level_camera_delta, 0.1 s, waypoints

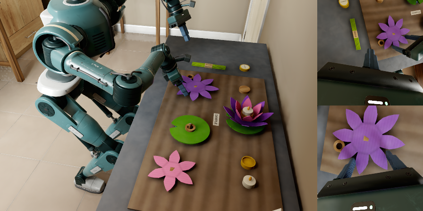R 103 703 956, 48 87 9, 18 0 -98, 89. L 130 568 1153, 40 86 -31, -61 0 -79, 0. Base. Camera 1472, 0 65 76, 100 1 0

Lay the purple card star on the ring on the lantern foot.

R500495500500499500494 L500500500 B500500499
